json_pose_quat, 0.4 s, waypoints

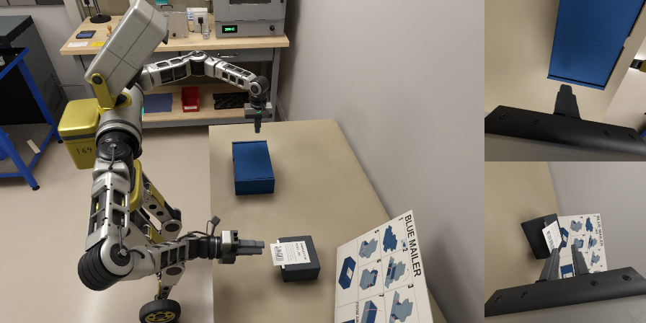R 417 -405 125, 98 -10 -17, 17 -2 98, 24. L 540 137 152, 0 0 -100, -99 12 0, 0. Base. Camera 267 -887 945, 15 72 -68, 98 -20 0
{"right": {"position": [0.417, -0.405, 0.125], "rotation": [0.477, 0.569, 0.513, 0.431], "gripper": 0.024}, "left": {"position": [0.540, 0.137, 0.152], "rotation": [0.001, 0.662, -0.750, 0.002], "gripper": 0.000}, "base": [0.000, 0.000, 0.000]}

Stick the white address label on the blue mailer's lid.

{"right": {"position": [0.431, -0.407, 0.087], "rotation": [0.495, 0.554, 0.498, 0.447]}, "left": {"position": [0.540, 0.137, 0.153]}}
